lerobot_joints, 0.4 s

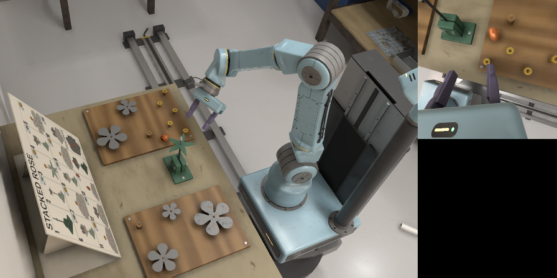R joints 16 2 -46 128 36 73 42, 345 -227 70, 66 29 -69, 39 -92 -1, 57. Torso joints 290. Camera 799 595 1166, -34 -51 -79, -90 41 11
{"j1.pos": 15.9, "j2.pos": 2.0, "j3.pos": -46.0, "j4.pos": 127.6, "j5.pos": 36.3, "j6.pos": 73.2, "j7.pos": 42.1, "grip.pos": 79, "t1.pos": 290.0}

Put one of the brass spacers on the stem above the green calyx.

{"j1.pos": 16.6, "j2.pos": 3.9, "j3.pos": -46.3, "j4.pos": 129.0, "j5.pos": 38.6, "j6.pos": 72.2, "j7.pos": 39.3, "grip.pos": 79, "t1.pos": 290.0}
